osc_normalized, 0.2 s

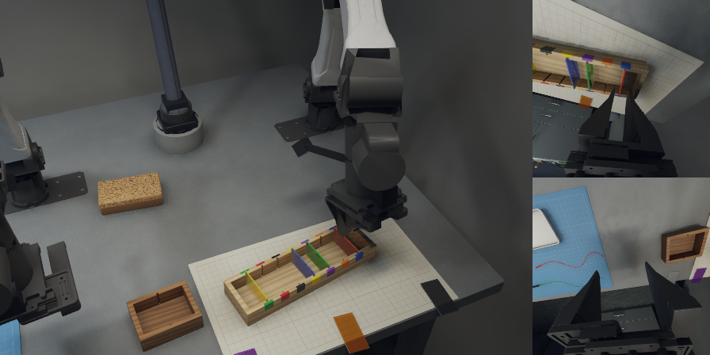R 397 -293 114, -1 5 -100, -5 100 5, 75. L 401 163 60, 22 1 -97, -15 99 -2, 20. Camera 871 -176 656, -69 30 -66, 39 92 0

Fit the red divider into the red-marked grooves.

[0.000, 0.000, 0.000, 0.000, 0.000, 0.000, -1.00, 0.024, -0.014, 0.000, -0.006, -0.027, 0.030, 0.45]
